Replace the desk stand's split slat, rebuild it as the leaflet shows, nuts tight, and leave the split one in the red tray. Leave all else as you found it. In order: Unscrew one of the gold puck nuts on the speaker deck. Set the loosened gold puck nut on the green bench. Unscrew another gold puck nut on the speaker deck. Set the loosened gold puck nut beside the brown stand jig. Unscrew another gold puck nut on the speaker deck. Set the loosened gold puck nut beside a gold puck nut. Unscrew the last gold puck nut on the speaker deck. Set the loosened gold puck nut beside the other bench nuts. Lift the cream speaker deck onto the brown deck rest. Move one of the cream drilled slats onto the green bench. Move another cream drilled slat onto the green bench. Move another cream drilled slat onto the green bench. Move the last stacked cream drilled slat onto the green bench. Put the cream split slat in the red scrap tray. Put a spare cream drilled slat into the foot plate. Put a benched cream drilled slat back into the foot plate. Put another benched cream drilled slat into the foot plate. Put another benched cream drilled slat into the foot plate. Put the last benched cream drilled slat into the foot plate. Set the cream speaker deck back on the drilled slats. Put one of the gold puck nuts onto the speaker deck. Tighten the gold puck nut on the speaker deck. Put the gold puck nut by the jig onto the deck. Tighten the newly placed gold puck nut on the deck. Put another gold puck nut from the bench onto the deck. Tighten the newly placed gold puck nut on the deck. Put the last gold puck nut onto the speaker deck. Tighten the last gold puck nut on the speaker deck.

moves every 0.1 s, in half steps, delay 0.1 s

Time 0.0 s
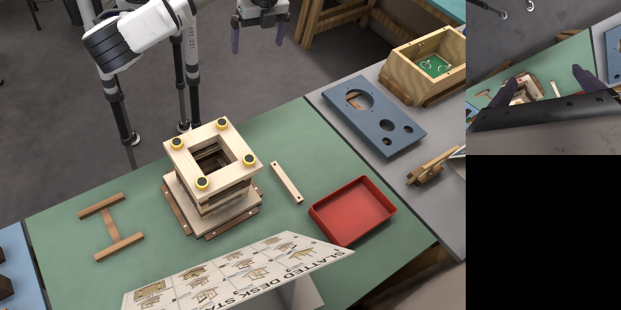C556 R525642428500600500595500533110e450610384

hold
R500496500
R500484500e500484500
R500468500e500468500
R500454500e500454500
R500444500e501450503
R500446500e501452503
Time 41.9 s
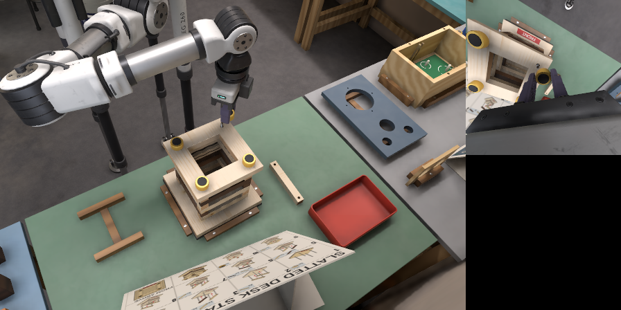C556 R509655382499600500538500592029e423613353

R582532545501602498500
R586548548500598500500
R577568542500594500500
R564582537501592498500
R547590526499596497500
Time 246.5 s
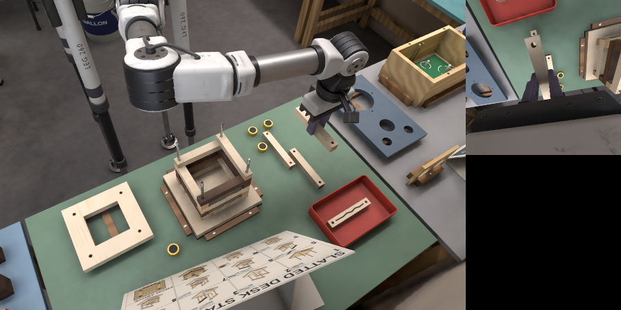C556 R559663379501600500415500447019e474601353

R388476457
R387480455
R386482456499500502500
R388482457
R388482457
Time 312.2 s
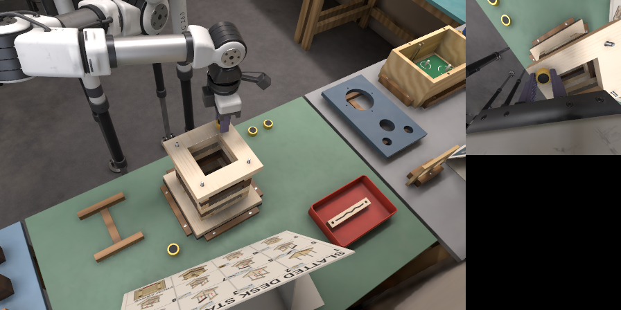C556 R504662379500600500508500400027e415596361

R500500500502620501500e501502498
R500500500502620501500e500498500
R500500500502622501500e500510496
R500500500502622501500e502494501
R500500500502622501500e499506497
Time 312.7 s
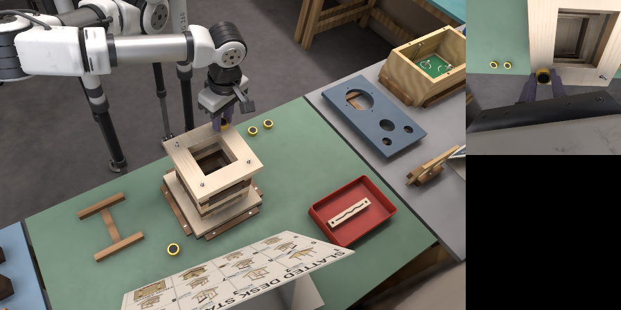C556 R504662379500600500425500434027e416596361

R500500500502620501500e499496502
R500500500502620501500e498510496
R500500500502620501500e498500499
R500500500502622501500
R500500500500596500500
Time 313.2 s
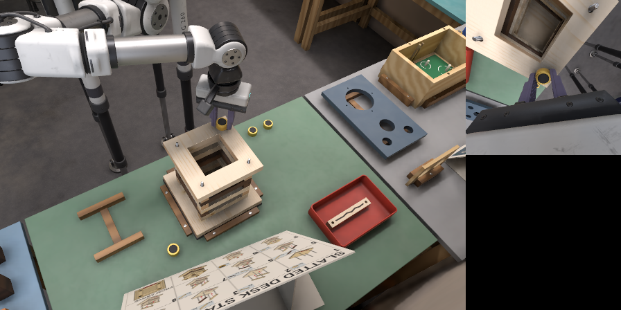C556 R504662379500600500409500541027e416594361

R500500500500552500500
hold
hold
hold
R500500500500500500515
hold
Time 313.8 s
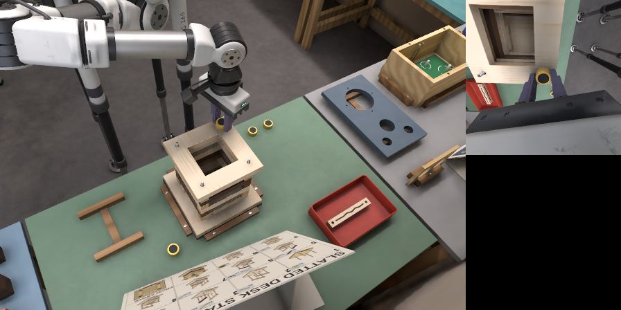C556 R504662379500600500427500569027e416591362

hold
hold
hold
hold
R500500500500474500500e498520492
R500500500500430500500
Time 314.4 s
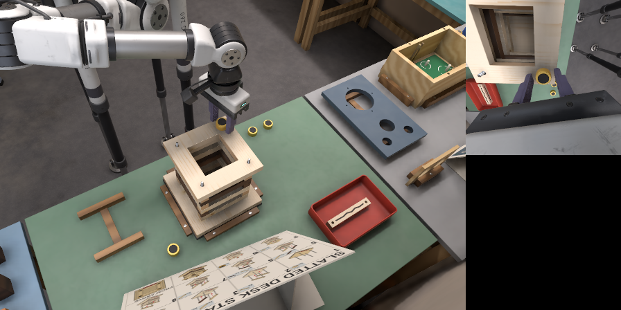C556 R504662379500600500428500569042e416591362

R500500500500396500500
R500500500500382500500
R500500500500380500500
R500500500500380500500
R500502500500380500500e505552484
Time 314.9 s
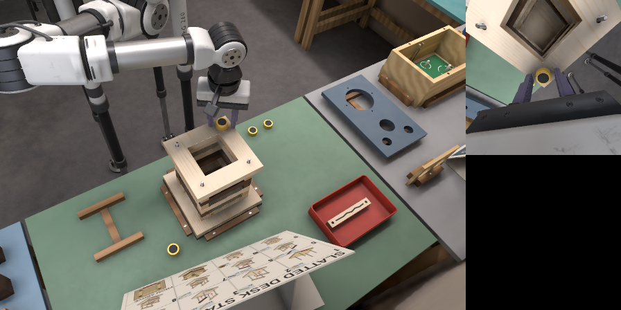C556 R504662379500600500400500495042e416601359

R500502500500378500500
R500500500500378500500
R500498500500380500500
R500500500500380500500
R501500498500380500500
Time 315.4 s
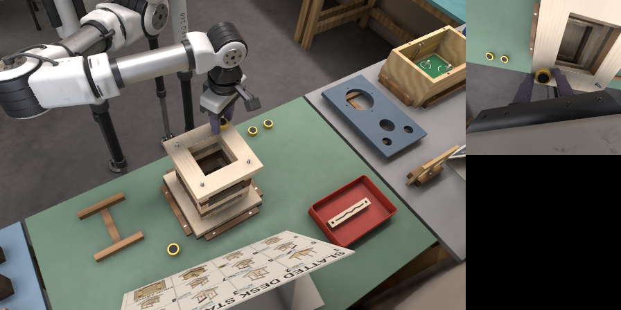C556 R504662379500600500454500411042e417613355

R501500498500380500500e504506498
R500500500500380500500
R499500502500380500500e501508498
R499500502501378498500e496498502
R500500500501378498500
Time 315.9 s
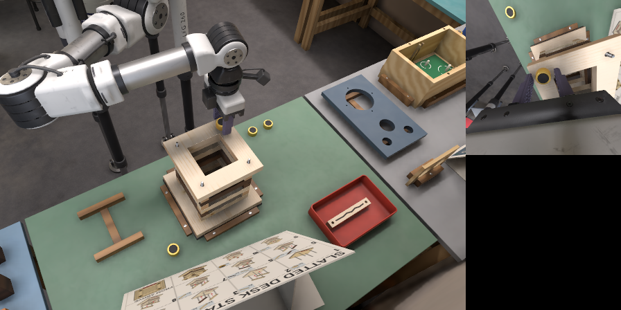C556 R504662379500600500553500415042e418617354

R500500500500380500500e496498500
R500502500500380500500e499490502
R500500500500380500500
R500500500500380500500e501506498
R500500500500380500500e500496500
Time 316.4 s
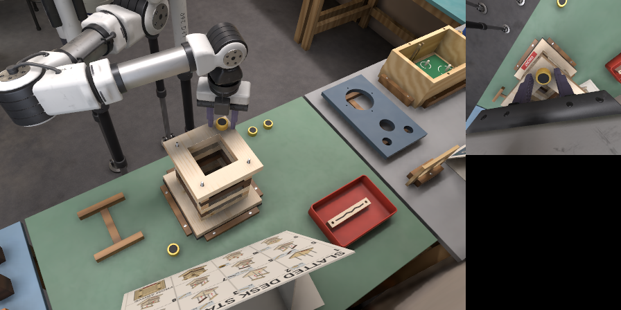C556 R504662379500600500600500503042e418616355

R500500500500378500500
R500500500500378500500e501506498
R500500500500380500500e497494501
R501500498500380500500
R500500500500404500500
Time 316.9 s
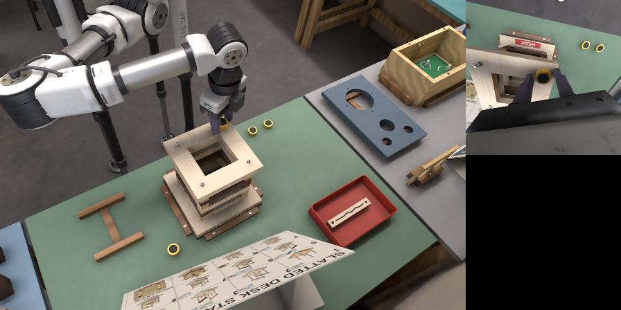C556 R504662379500600500548500588042e418617355

R500500500500448500500
R500500500
hold
R500500500500500500460
R500500500500500500460
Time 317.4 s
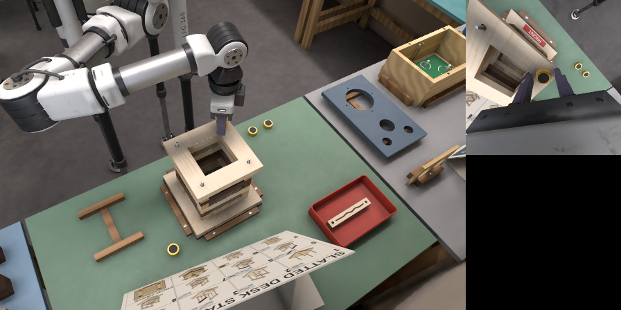C556 R504662379500600500507500600042e419619354

R500500500500500500460
R500500500500500500463
hold
hold
R500500500500524500500
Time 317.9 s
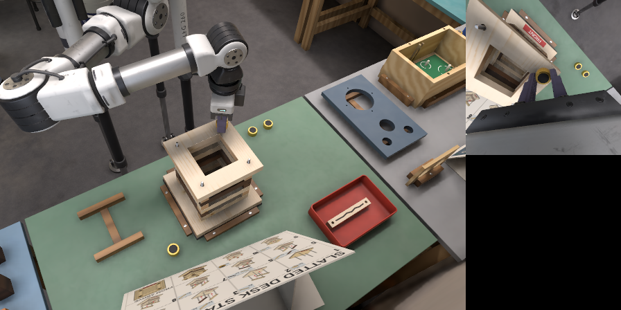C556 R504662379500600500507500600028e419619354

R500500500500568500500
R500500500500602500500
R500500500500614500500
R500500500500616500500
R500500500500616500500
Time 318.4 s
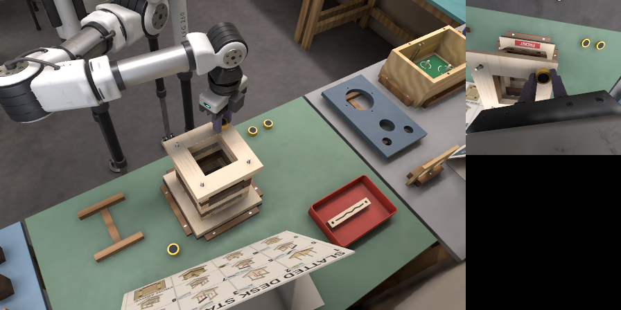C556 R504662379500600500568500573028e417614355

R500500500500616500500
R500500500500616500500
R500500500500618500500e495450516
R500500500500618500500
R500502500500616500500
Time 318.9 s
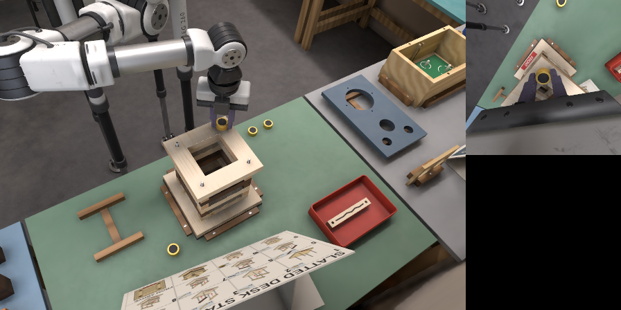C556 R504662379500600500598500481028e416603358

R500502500502616501500
R500502500502616501500e504486505
R500500500500618500500e502496501
R500500500499616502500e501512494
R500500500499616502500
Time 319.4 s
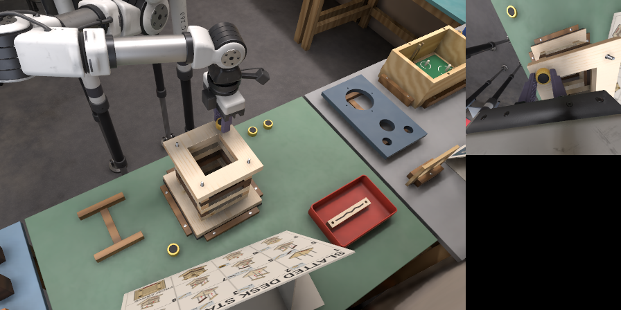C556 R504662379500600500528500404027e415596361

R500500500500616500500e503504499
R500500500502618501500e504498500
R500500500502618501500e501504498
R500500500502618501500e503500499
R500500500502594501500
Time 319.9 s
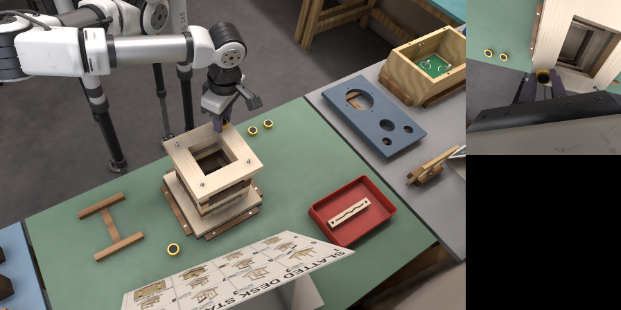C556 R504662379500600500442500419027e415596361

R500500500502550501500
hold
hold
R500500500500528500500e502500501
R500500500500554500500e503516495
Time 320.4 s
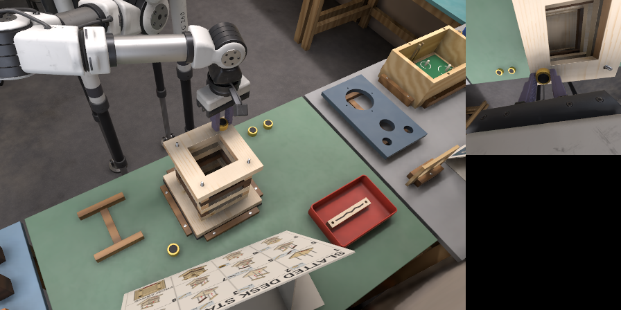C556 R504662379500600500420500440027e416595361

R500500500500568500500e500512496
R500500500500564500500
R500500500500544500500
hold
hold
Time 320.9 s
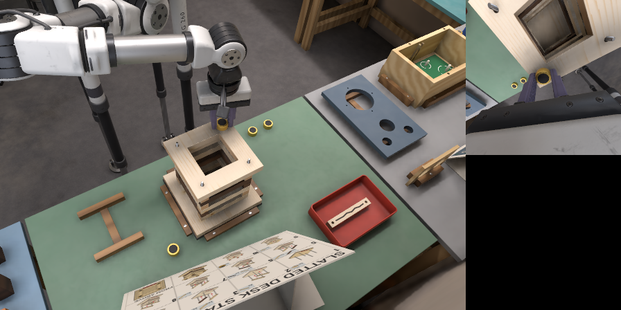C556 R504662379500600500402500480029e416595361

hold
R500500500500504500514
hold
hold
hold
hold
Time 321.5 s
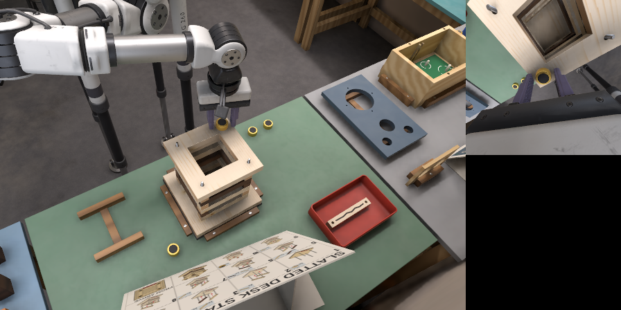C556 R504662379500600500402500481042e416595361

hold
R500492500
R500476500
R497464493500502500500
R493458481500506500500e486502508
R483462459500516500500e476530502
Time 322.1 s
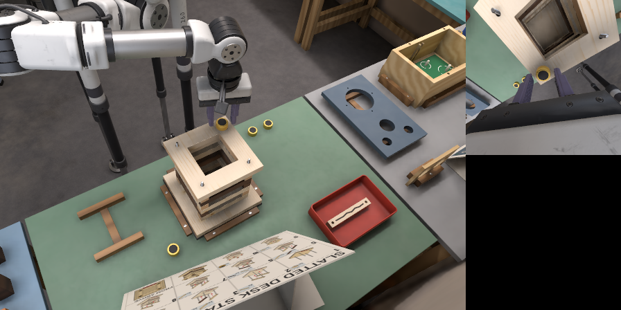C556 R504657378500600500401500483042e414594362

R469474432502526501500e461536507
R460488408500536500500e454522519
R455498398500542500500e455512524
R455502398500542500500
R454506395500540500500
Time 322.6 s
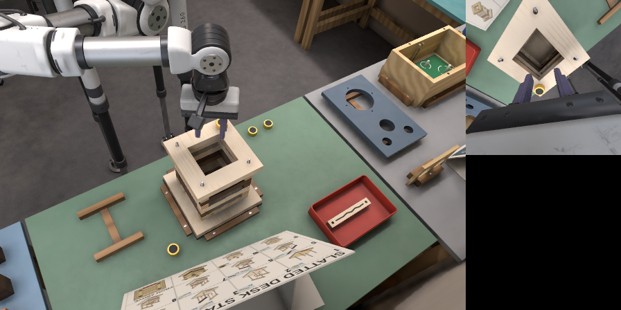C556 R496653362500600500400500506042e406599365

R453512396499538502500
R453520396499538502500
R457532401499540502500
R459548405498542499500
R465564415498544499500
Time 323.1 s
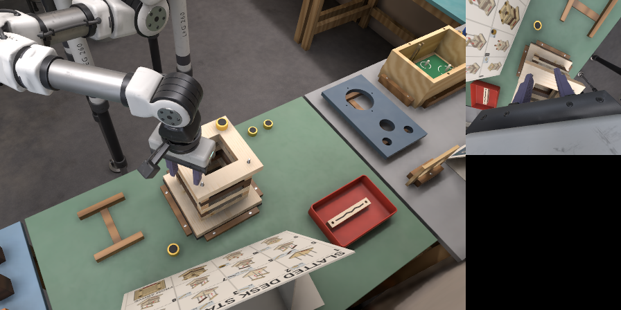C556 R485657336500600501408499539042e400601368

R468580429500546500500
R478592444499546502500
R484604460497544501500e500550488
R491606473497540501500e503554488
R495604485500534500500
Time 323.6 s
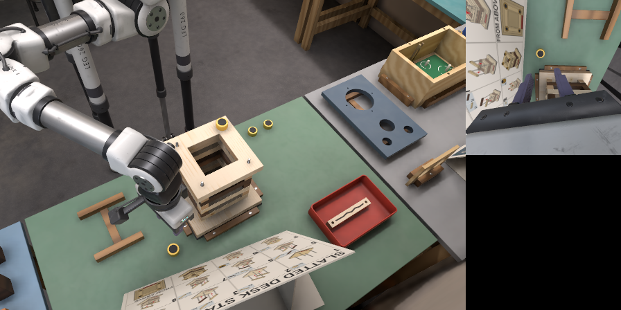C556 R477677319500600501430499571042e400610366

R500588496500528500500
R502564501498520499500
R500536500498512499500
R500516500
hold
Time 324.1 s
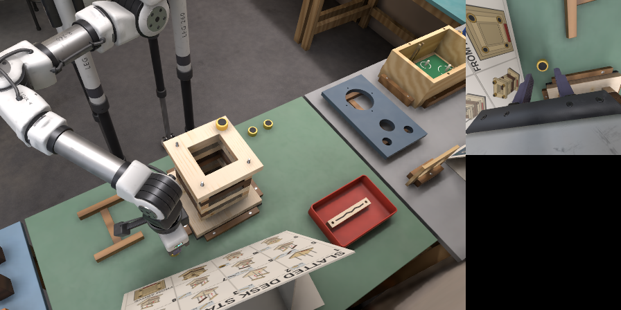C556 R476697317500600500447500585042e401620364

hold
R500500500
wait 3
R500516500
R501532498
R501546498
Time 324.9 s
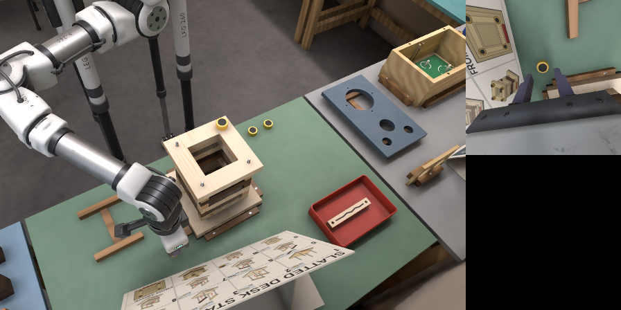C556 R476700317500600500447500585042e401622364

R501550498
R500548500
R501540498
R500524500
hold
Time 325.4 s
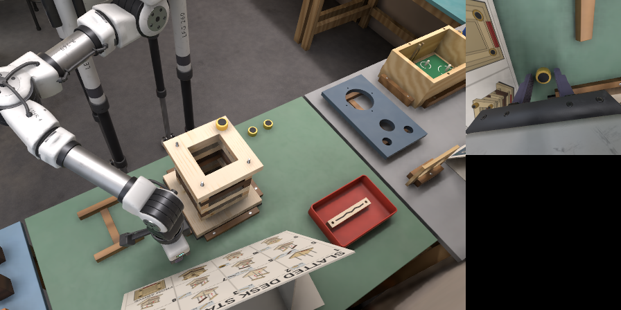C556 R477710317500600500447500585042e402627363

hold
R501498498500500500460
R501498498500500500460
R500500500500500500460
R500500500500500500463
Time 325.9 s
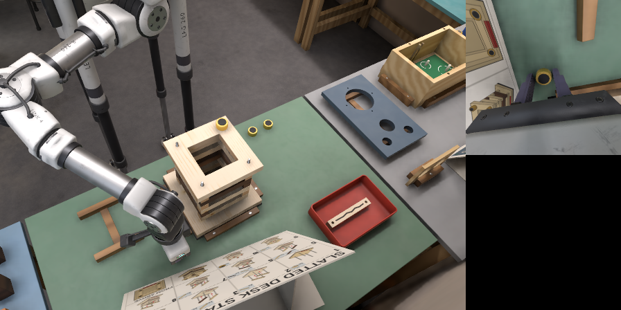C556 R477710317500600500447500585030e402627363

hold
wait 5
R500484500
R500462500
R500428500
R499406502
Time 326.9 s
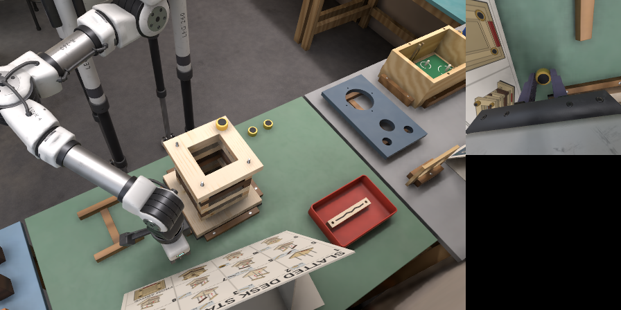C556 R477707317500600500447500585028e402625363

R502388504
R505382508e498446508
R509382512500498500500
R511390516500486500500
R512418514499450502500
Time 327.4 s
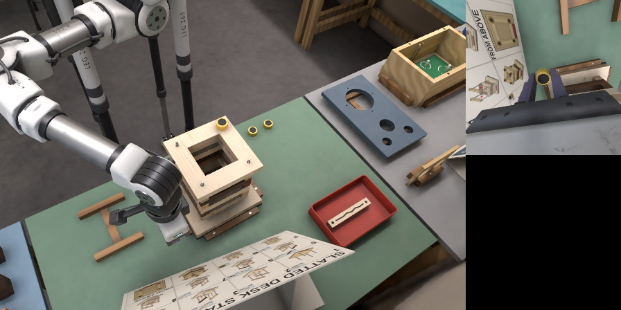C556 R478680318501600500447500585028e400612365

R510446511502412501500
R510466511502388501500
R510470511500382500500
R512472512498382499500
R512474512500384500500e503514495
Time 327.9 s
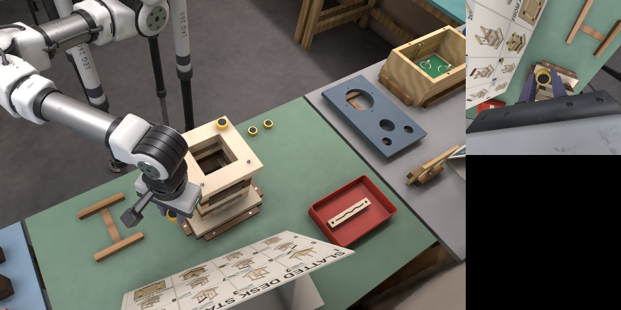C556 R480666321500600500404500529028e401607365

R511476513500384500500
R511478513500382500500
R512478514500382500500
R513482517500382500500
R513484517500384500500
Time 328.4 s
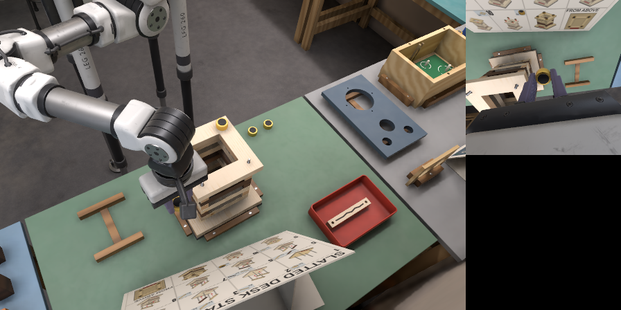C556 R483660325500600500424500434028e402610364

R513484517501384498500
R516486517501384498500
R516488517500382500500e507490497
R514490516500382500500e508482498
R511488516500382500500
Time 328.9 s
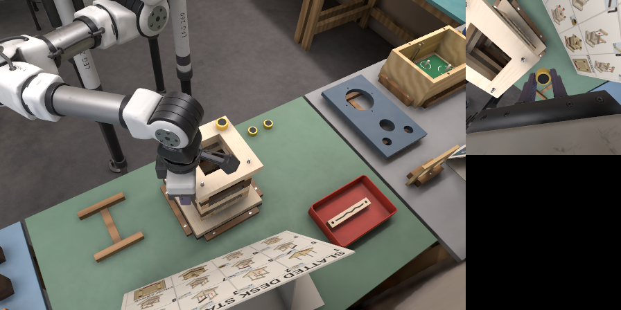C556 R487656329500600500525500403028e404610363

R512490514500384500500e505502496
R512492514500384500500e505488499
R511494513500382500500e505488499
R511494513500382500500
R510494511501382498500e505492499
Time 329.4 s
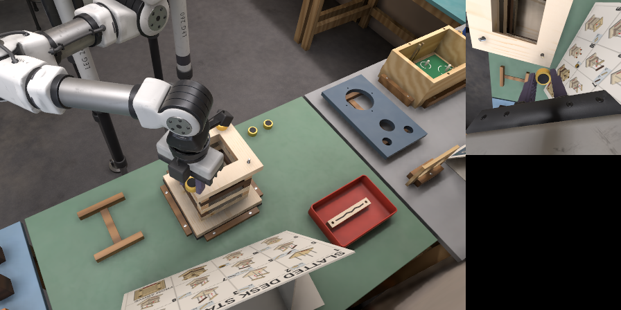C556 R490654333500600500592500460028e405609362

R510496511500384500500e505492499
R512498514500384500500e508502495
R516504519500386500500e512522488
R516516517500404500500e508522491
R509524512500430500500e504524493
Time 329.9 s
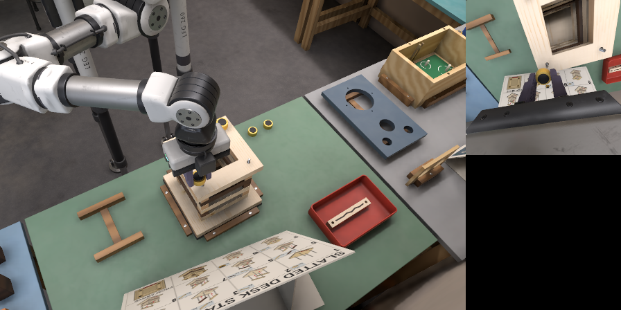C556 R493654337500600500577500563028e408612360

R503520507500462500500
R501508503500484500500
hold
hold
R500500500500500500500
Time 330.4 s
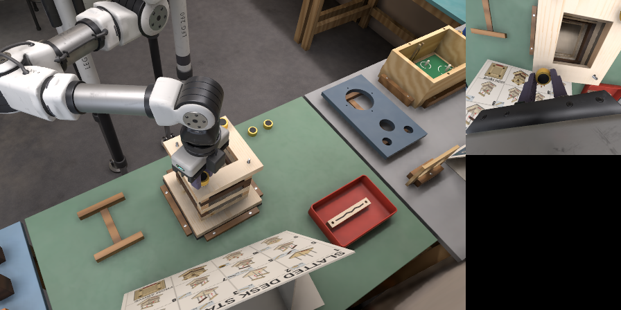C556 R494657338500600500560500580028e408614360

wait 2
R500506500500496500500
R500514500500492500500
R499518502
R499516502
hold
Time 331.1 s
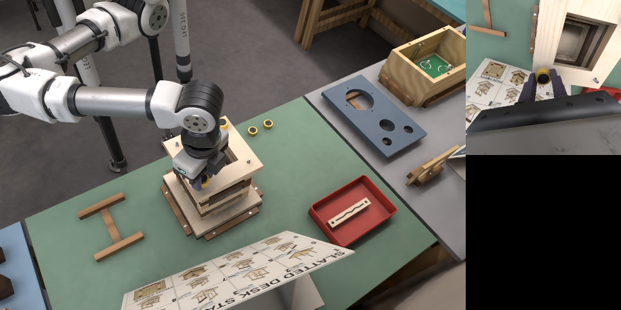C556 R494659338500600500557500582028e407615360

R500504500
hold
hold
hold
R500504500
R500510500500506500500
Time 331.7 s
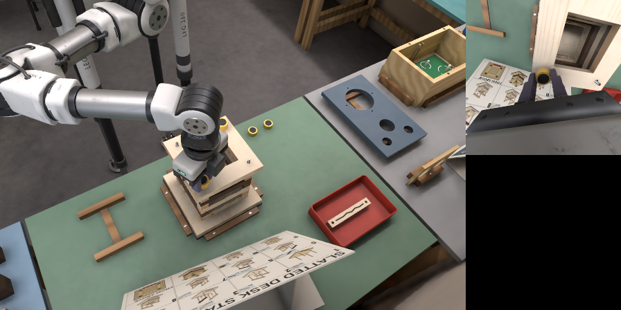C556 R494661338500600500557500582028e407616360

R500508500500544500500
R500504500500588500500
R500502500500616500500
R500502500500620500500
R500502500500620500500
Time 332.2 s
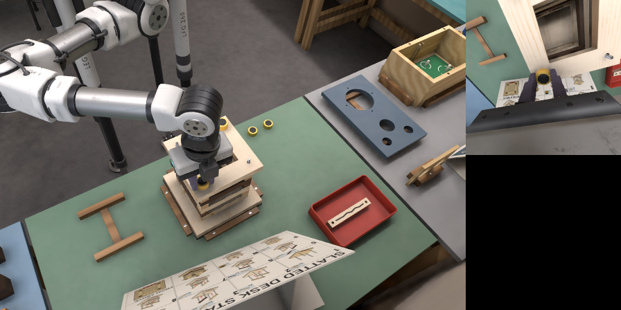C556 R494662338500600500593500536027e407614360

R500502500500620500500
R500502500500622500500
R500502500500622500500
R500504500500622500500
R500504500500620500500
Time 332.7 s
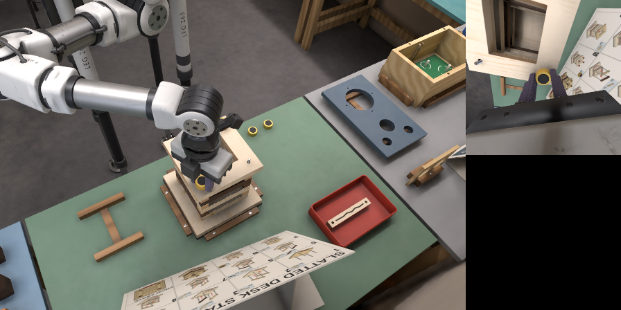C556 R494662338500600500572500430027e407606362

R500504500500620500500
R500504500502620501500
R500504500502622501500
R500504500500622500500
R500504500500620500500
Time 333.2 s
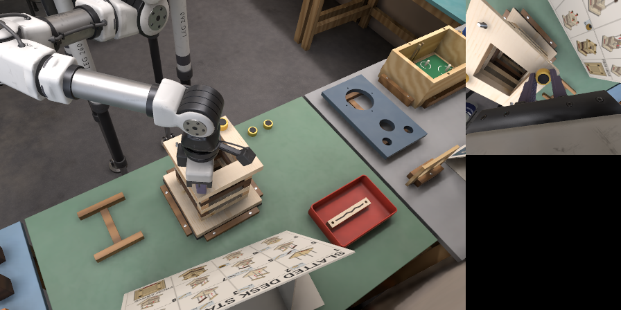C556 R494662338500600500476500403027e408598364

R500504500502620501500e501492503
R500504500500620500500e499508497
R500504500500622500500
R500504500500622500500e499506497
R500504500500620500500e498506499
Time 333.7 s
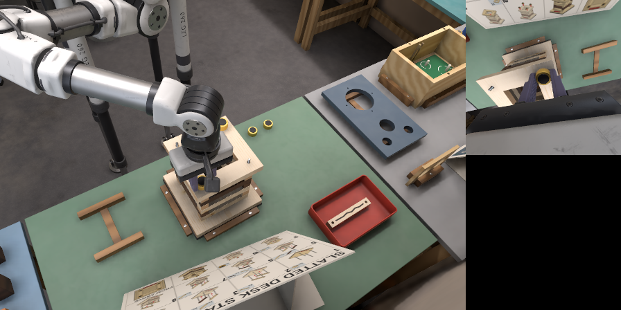C556 R494662338500600500408500462027e408596365

R500504500501620498500e500502500
R500504500500620500500e498506499
R502504501500622500500
R502504501501620498500e498506499
R502504501500620500500e499506497
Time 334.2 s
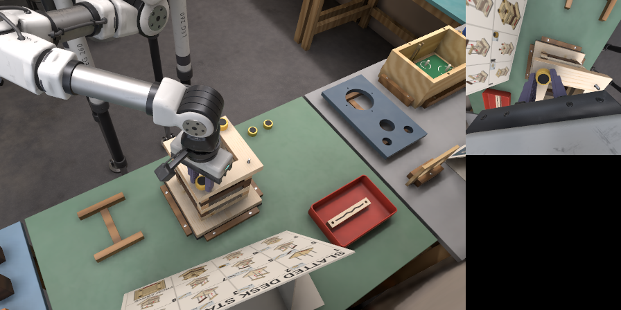C556 R494662338500600500420500560027e408597365

R502504501500614500500
R502504501501576498500
hold
hold
hold
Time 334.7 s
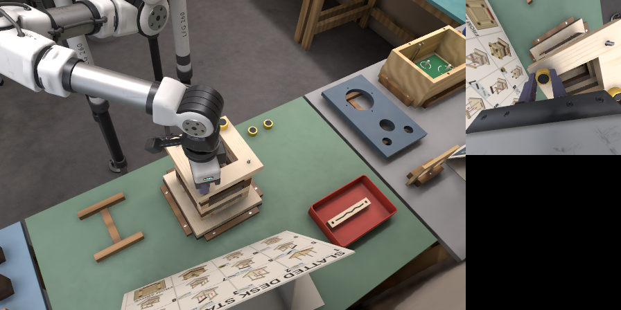C556 R494662338500600500472500596027e408595365

R502504501500500500515
hold
hold
hold
hold
hold
